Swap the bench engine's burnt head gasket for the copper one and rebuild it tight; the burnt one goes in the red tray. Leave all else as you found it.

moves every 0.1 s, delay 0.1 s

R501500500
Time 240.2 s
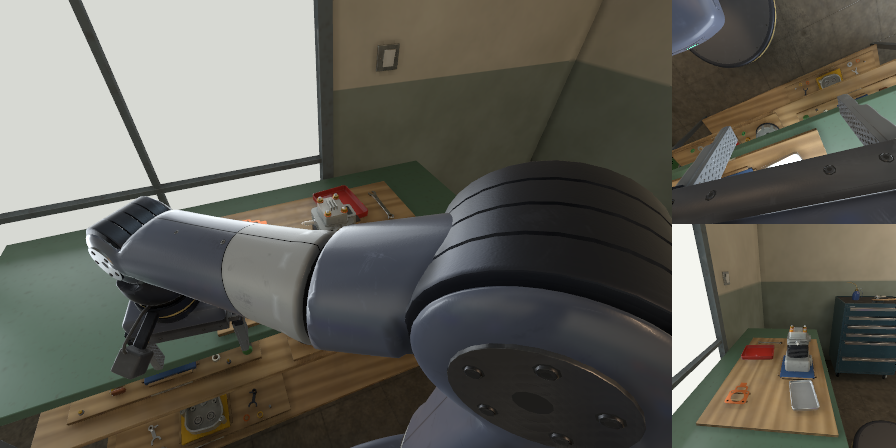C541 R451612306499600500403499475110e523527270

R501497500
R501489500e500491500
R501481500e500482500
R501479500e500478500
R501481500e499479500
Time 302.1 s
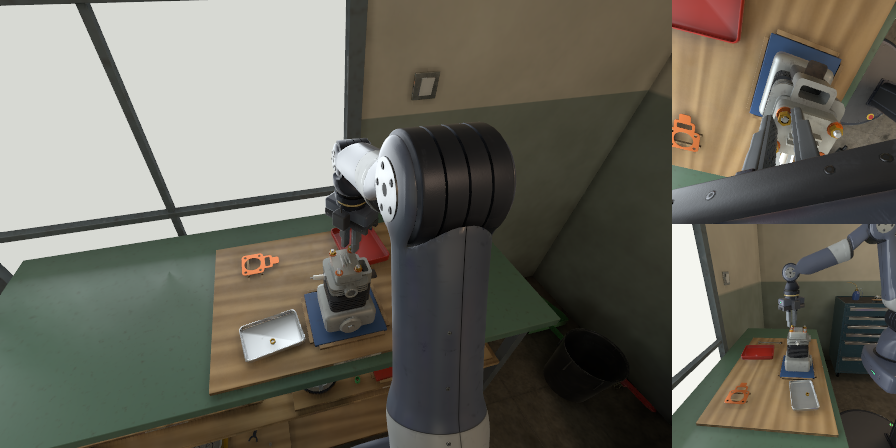C541 R508631381500600500571499429018e523537306

R501499499500523500482
R500499500499489500500
R500499500500463500500
R500499500500463500500
R500499500500475500500
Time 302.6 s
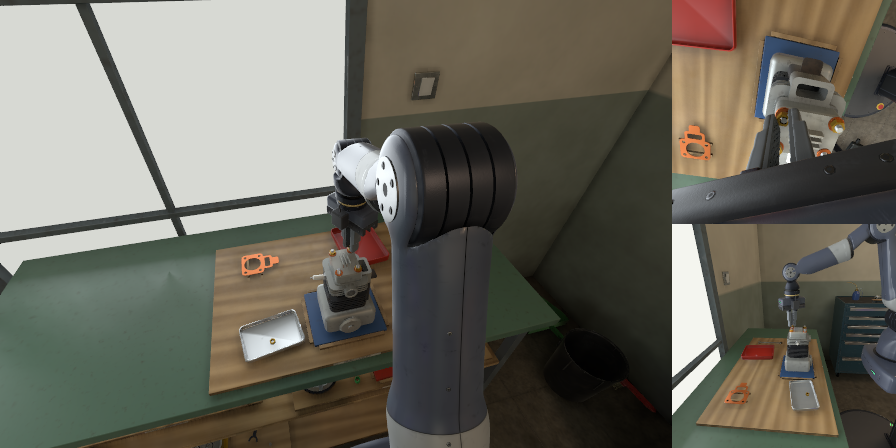C541 R508631381500600500573499432012e523537306

R500498500500486501500
R500497499
R500497499
hold
hold
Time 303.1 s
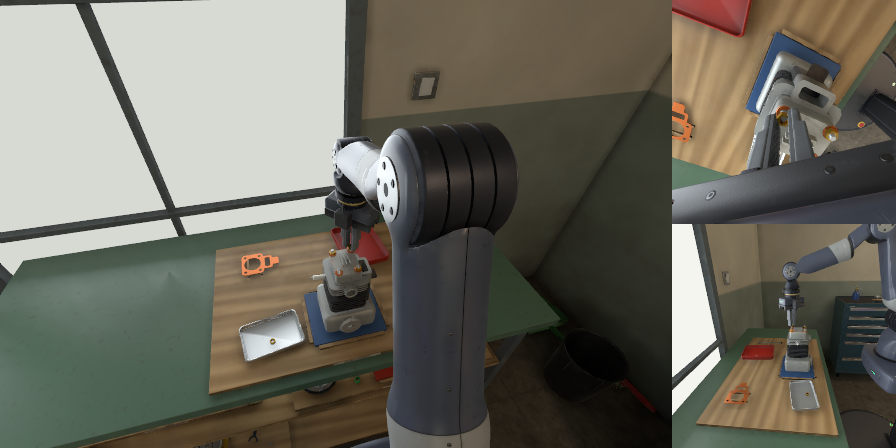C541 R508630381500600500584500446012e523537306

R501493500
R499486499500502500500
R492484495500511500500
R482486491500521499500
R468494485500529499500
R456504481500533500500
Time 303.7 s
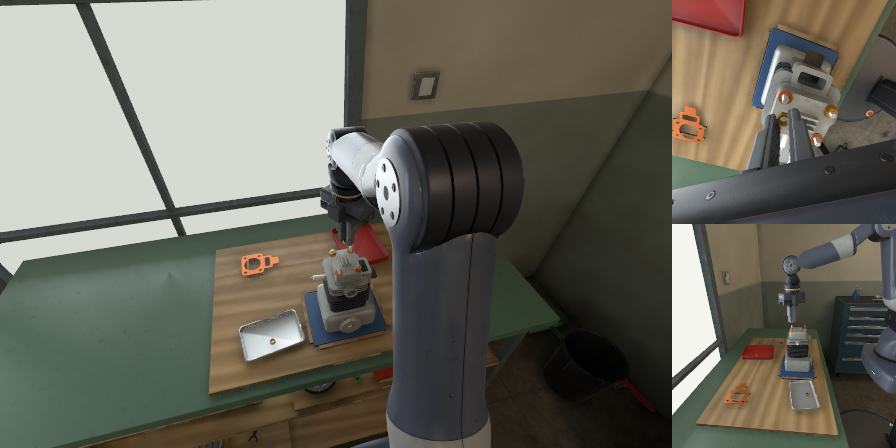C541 R504624380500600500574499432012e522535303

R450513478501537500500
R449520477501540500500
R453528478500540500500
R456536480500541501500
R461541483500541501500
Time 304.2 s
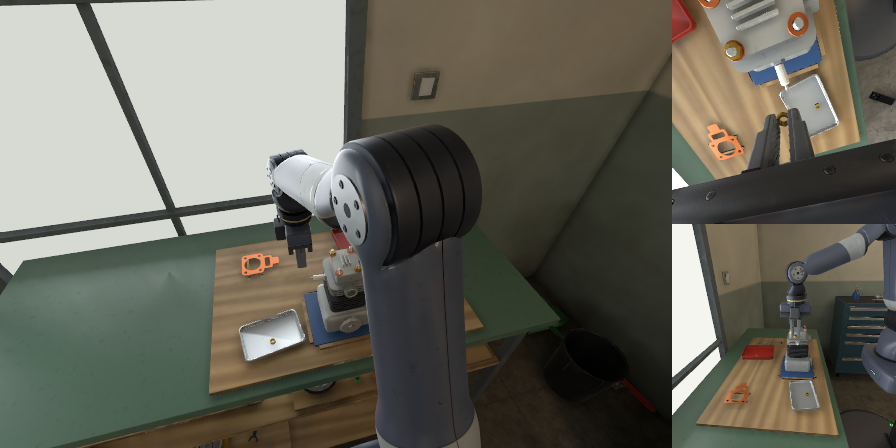C541 R478633368501600500512500401012e513536301

R464546483500541500500
R469551485500541500500
R476554489501542501500
R484555493501541501500
R492553495500537500500
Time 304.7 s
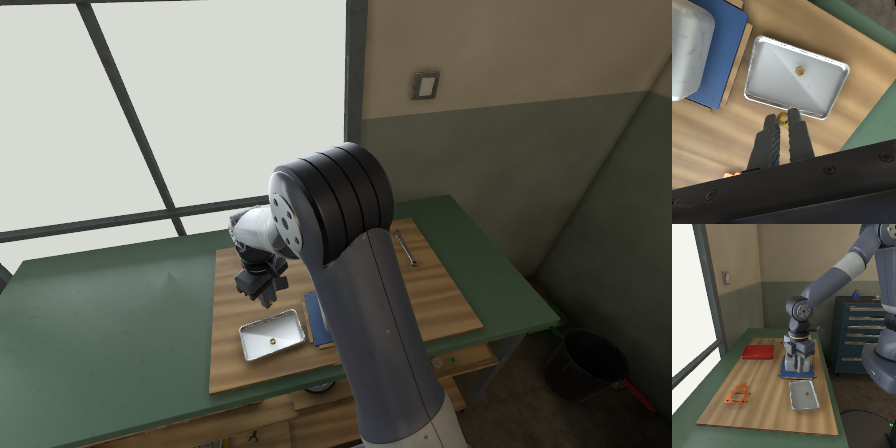C541 R459663359500600500433500426012e495548311

R497544497500530500500
R500533499501522501500
R501521500501513501500
R502511500
R502505500
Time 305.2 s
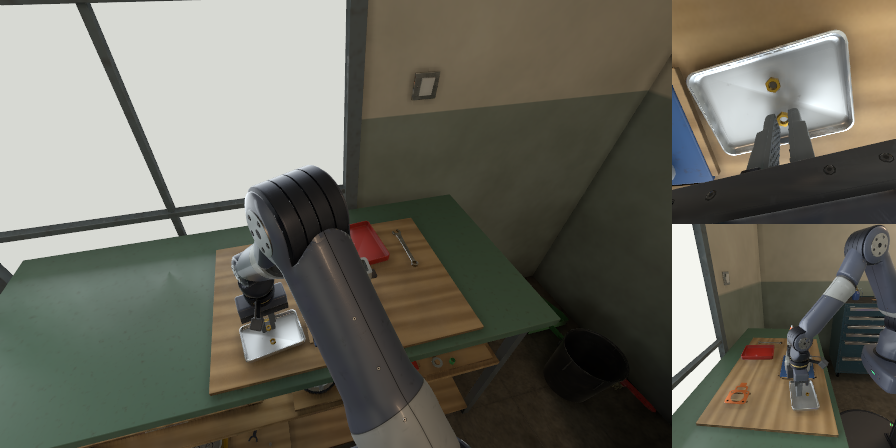C541 R457681358500600500409500459012e490556318

hold
hold
R501500500500500500510
R501500500500500500507
hold
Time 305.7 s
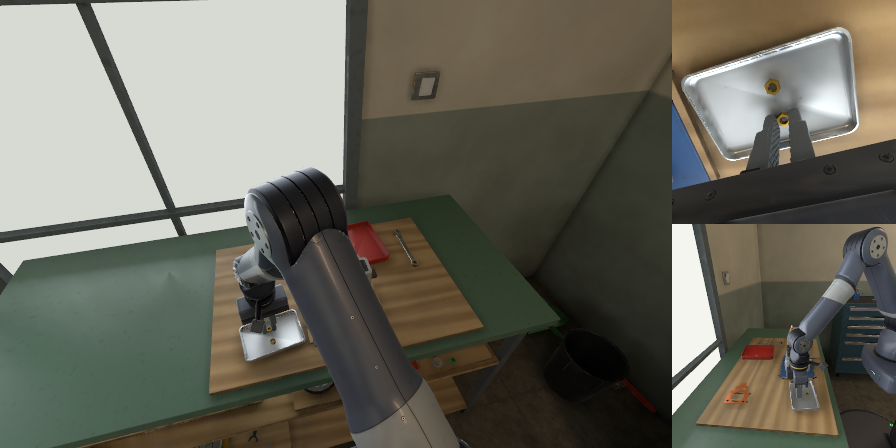C541 R457683359499600500408500460020e489557319

hold
R501495499
R500489499
R500479499500506500500
R501468499500517500500
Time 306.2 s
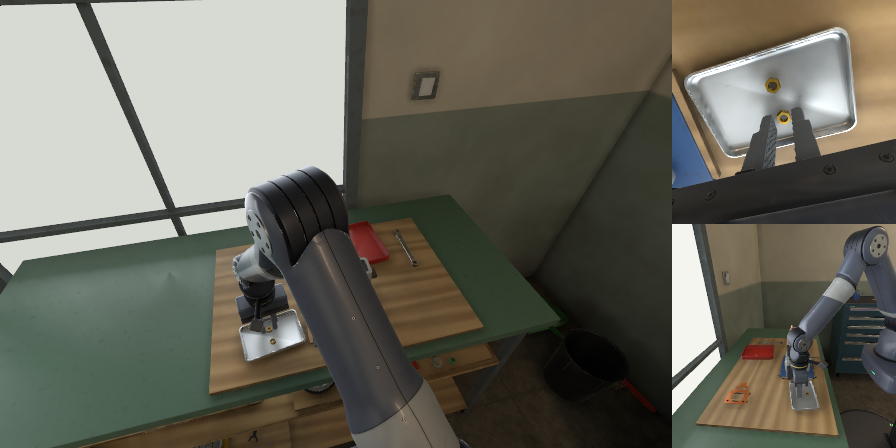C541 R457680358500600500408500461019e491554316

R502456500500527500500
R504447500500535500500
R509443501500541499500
R517442502500544499500
R527446503500543500500
